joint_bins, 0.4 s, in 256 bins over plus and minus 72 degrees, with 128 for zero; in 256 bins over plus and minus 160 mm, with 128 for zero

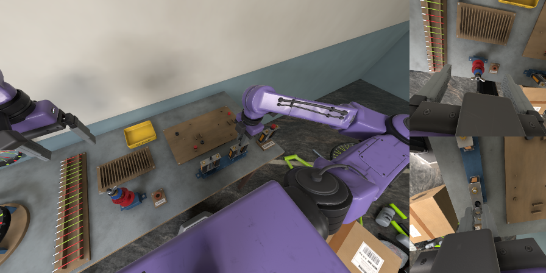R joints 62 96 124 140 -48 -111 -10, 330 -318 147, 0 1 -100, 100 3 0, 17. L joints 161 35 36 107 -11 -96 69, 443 201 312, 0 0 -100, 0 -100 0, 94. Torso joints 742. Base. Head -27 55. Camera 115 -33 619, 52 -26 -82, -45 -89 0

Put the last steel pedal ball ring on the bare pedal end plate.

128 127 127 128 127 129 128 25 128 128 128 128 128 128 128 255 128 128 128 128 128 128
